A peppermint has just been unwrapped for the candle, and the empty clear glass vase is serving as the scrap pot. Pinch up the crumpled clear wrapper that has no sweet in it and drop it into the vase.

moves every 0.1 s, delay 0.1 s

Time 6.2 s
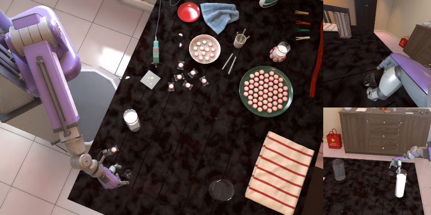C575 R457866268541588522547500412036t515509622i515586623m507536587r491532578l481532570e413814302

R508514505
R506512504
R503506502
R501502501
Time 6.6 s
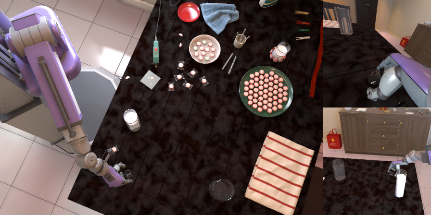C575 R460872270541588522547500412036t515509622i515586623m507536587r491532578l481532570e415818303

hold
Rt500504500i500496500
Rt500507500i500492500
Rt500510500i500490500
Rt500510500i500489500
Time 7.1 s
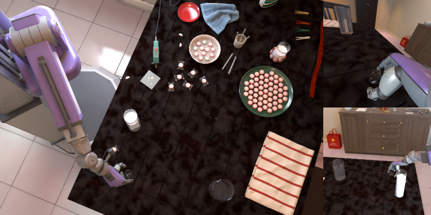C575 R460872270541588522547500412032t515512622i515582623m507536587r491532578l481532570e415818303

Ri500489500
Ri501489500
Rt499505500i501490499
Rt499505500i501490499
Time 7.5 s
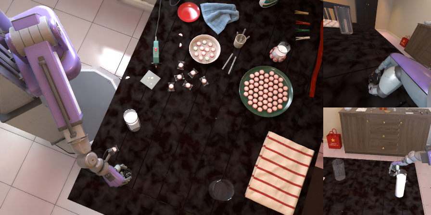C575 R460872270541588522547500412015t516521622i515567623m507536587r491532578l481532570e415818303

Rt499508500i501493499
Rt499510499
Rt499512499i500501500
Rt499506500i500499500
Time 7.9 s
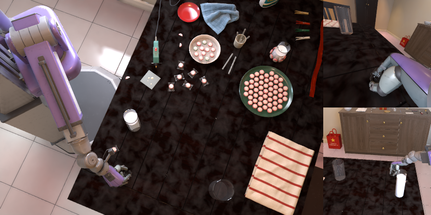C575 R460872270541588522547500412003t515529622i516559622m507536587r491532578l481532570e415818303

Rt500504498i501493498m500500499r500499499l501500499
Rt500504498i501490498m500498496r500499496l502499496
Rt501505498i502491498
Ri501494498m500498496r500499496l502499496
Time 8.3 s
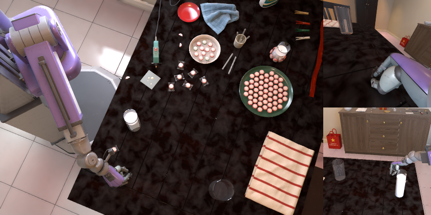C575 R460872270541588522547500412000t515536620i517552620m507535585r491531576l482531568e415818303

Rt500506499i501494498m500498496r500499496l502500496
Rm500498496r500499496l502500496
Rm500499496r500499496l501500496
Rt500507498i501493497m500499496r500499496l500500497
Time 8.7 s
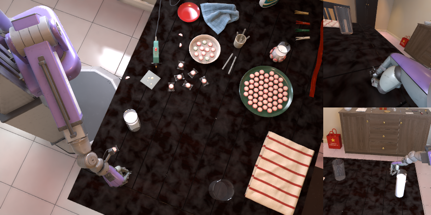C575 R460872270541588522547500412000t515537621i518551620m507533580r492530573l484531563e415818303

Rt501508498m500499496r500499496l500500497
R501496500m500499496r500499496
R501491500r500499496l500500498
R502484500m500500497
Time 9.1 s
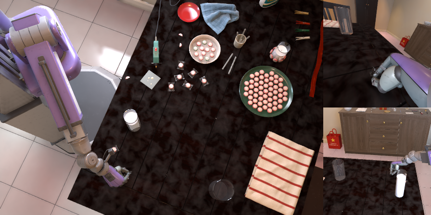C575 R460870269541588522547500412000t515538621i517551620m507532575r492528568l483531559e415817303

R504479500r500500497
R507475499m500501498
R512471499m500501498r500501498
R514472499r500501498
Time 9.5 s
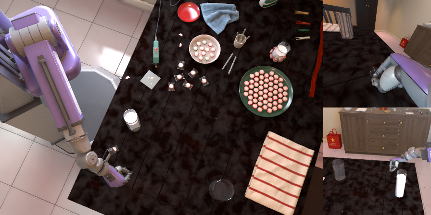C575 R463860269541588522547500412000t515538621i517552620m507532572r492528566l483531558e417808303

R515476498t501507498i502491497
R512483498m500500499r500500498
R507491500
hold
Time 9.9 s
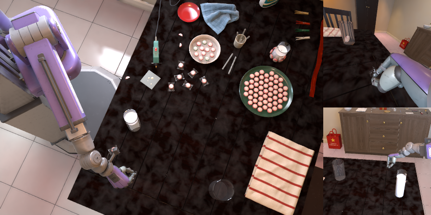C575 R467853268541588522547500412000t515538621i519550620m507533571r492529565l483531558e421803302

hold
Rm500500501
hold
hold
R499500500
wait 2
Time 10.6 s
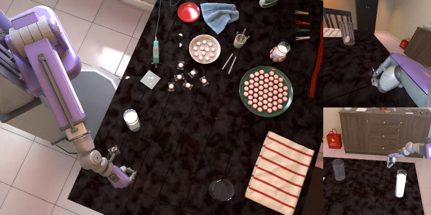C575 R467853268541588522547500412000t515538621i519550619m507532572r492529565l483531558e421803302

hold
R511494499
R523488497500501500500
R535483495500502499500
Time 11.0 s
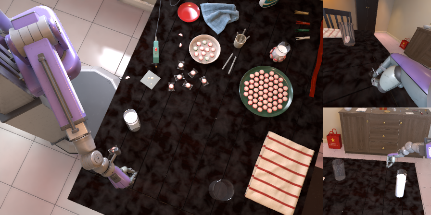C575 R471851267541588522546500411000t515538621i519550619m507532572r492529565l483531558e425801301

R542479493500502499500
R547478493500502499500t501509497i501491496
R549477493500502499500m500500499
R551477492500502499500t501511496i501489495l501500500
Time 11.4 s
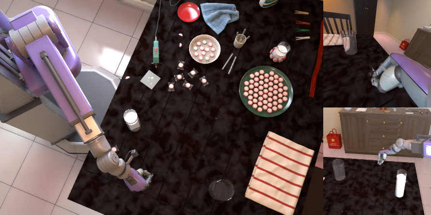C575 R488843264543588521544500410000t515538621i519550620m507532572r492529565l483531558e436796299

R552478492500502498500t501513496i500488495r500500498
R551480493500503498500t501514495i500486494m500500499
R552480493500503498500t502516494i501485493
R552482492500503499500t503515494i502486494
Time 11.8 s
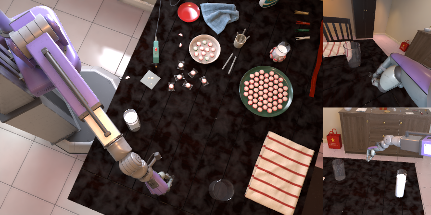C575 R513833260545587520540500409000t514538622i519549619m507533570r492529564l483531557e460788294

R552483492500503499500t503517493i502485493
R552484492500503499500t504519492i503483492
R552485492500503498500
R551490492500503498500
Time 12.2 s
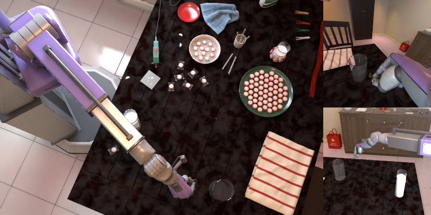C575 R535827256546587519537500407000t513538622i518548619m507533570r492529564l483531557e481783290

R548495493500503499500
R543501494500503499500
R538507495499503499500t504516494i502486494
R531512496499503499500t505518493i503485493
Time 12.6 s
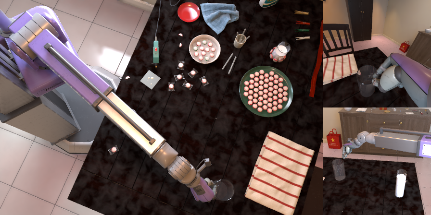C575 R554828253548586517533500405000t512538622i518548619m507533570r492529564l483531557e499784287

R525513497500502499500t505519492i503484492
R518512498t505517493i502488494l500501500
R512511499500501500500t504512496i501493497m500500499
R506506500t505510497i501495498
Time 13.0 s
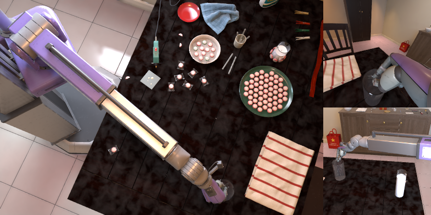C575 R562833252549586516531500405000t511538622i518547618m507533570r492529564l483531557e507789285

R502501501500501500500m500500501l501500501
hold
R499498501
hold
Rl501500502
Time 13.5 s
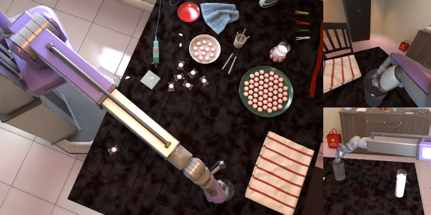C575 R563834252549586515530500405000t511538622i518547618m507533571r493529564l483531557e508790286

R499498501
hold
R499498500r499501499
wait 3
Rt504508497i500497498m500500502r499500500l500500502
Rt504500499i499507502m500501507r500500504l500501504
Rt504491500i497519504m500503513r500501506l500500508
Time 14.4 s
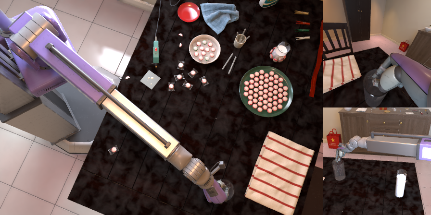C575 R563833251549586515530500405000t511538622i518547618m507532572r492529565l483531558e508789285

Rt504488500i497522504m500503513r500500507l500500509
Rt502488501i498517503m500503508r500500506l500501509
Rt500493500m500502504r499500505
Ri500502500l500501502
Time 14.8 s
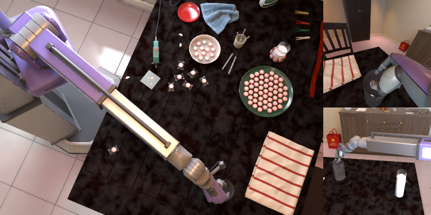C575 R563833251549586515530500405009t515527622i515568623m507535585r492530574l482531567e508789285

Rt500499500r499501502l500501502
Rr500501501
Rr500501501
R498494501t500497500i500503500
R497484501t500494500i500507500
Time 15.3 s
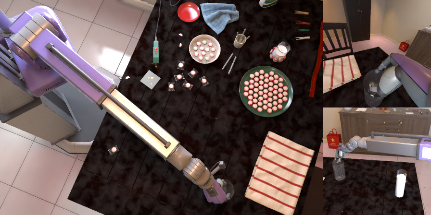C575 R563833251549586515530500405014t515524622i515570623m507537586r491531578l481532570e508789285

R493475499t500491500i500510500
R488469497t500489500i500511500
R482468495t500491500i500509500
R477470494t500494500
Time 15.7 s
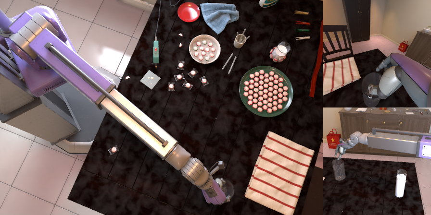C575 R559823250549586515530500404029t515514622i515581623m507537586r491531578l481532570e503779285

R475474493
R477480494
R480484495
R484489496
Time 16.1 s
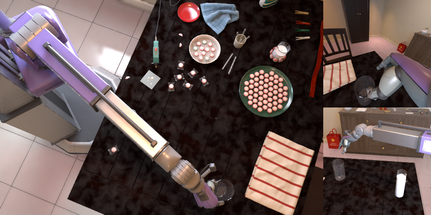C575 R549813247549586515530500404035t515511622i515585623m507537586r491531578l481532570e495771283

R490493498
hold
R499498500
hold
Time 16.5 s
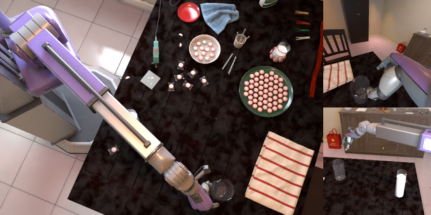C575 R546811246549586515530500405035t515510622i515585623m507537586r491531578l481532570e492770282

hold
hold
hold
hold
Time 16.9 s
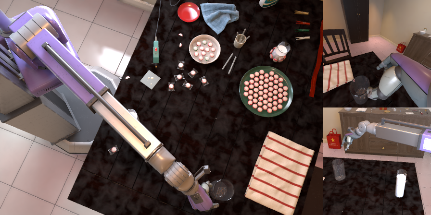C575 R546811246549586515530500405035t515510622i515585623m507537586r491531578l481532570e492770282

hold
hold
hold
hold
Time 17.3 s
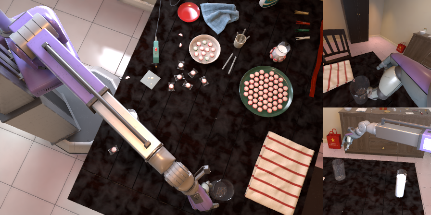C575 R546811246549586515530500405035t515510622i515585623m507537586r491531578l481532570e492770282

done
